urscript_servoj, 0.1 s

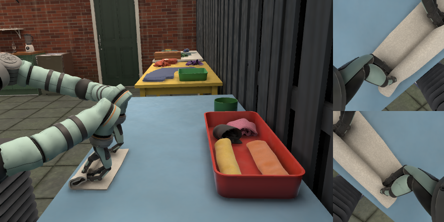R joints 69 28 -45 77 123 -139 107, 484 -79 27, -77 1 -64, 64 0 -77, 6, tips 13 28 105, 18 45 106, 3 47 105. L joints 73 33 -54 79 124 -129 101, 484 90 27, -77 1 -64, -64 0 77, 6, tips 14 -28 105, 18 -47 106, 4 -48 105. Torso joints 190. Base. Camera 764 -780 425, -5 96 -29, 100 4 -4
servoj([1.2000, 0.4874, -0.7905, 1.3479, 2.1426, -2.4279, 1.8718]) # right
rq_move(237) # right
set_thumb([0.013, 0.028, 0.105]) # right
set_index([0.018, 0.045, 0.106]) # right
set_middle([0.003, 0.047, 0.105]) # right
servoj([1.2685, 0.5818, -0.9416, 1.3710, 2.1578, -2.2489, 1.7640]) # left
rq_move(236) # left
set_thumb([0.014, -0.028, 0.105]) # left
set_index([0.018, -0.047, 0.106]) # left
set_middle([0.004, -0.048, 0.105]) # left
set_torso([0.190])
set_base([0.000, 0.000, 0.0000])

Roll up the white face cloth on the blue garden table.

servoj([1.1861, 0.5053, -0.7900, 1.4236, 2.0910, -2.4102, 1.8954]) # right
rq_move(247) # right
set_thumb([0.013, 0.031, 0.104]) # right
set_index([0.018, 0.046, 0.106]) # right
set_middle([0.003, 0.048, 0.105]) # right
servoj([1.2501, 0.6023, -0.9316, 1.4432, 2.0935, -2.2209, 1.7796]) # left
rq_move(255) # left
set_thumb([0.014, -0.034, 0.103]) # left
set_index([0.018, -0.044, 0.104]) # left
set_middle([0.004, -0.048, 0.104]) # left
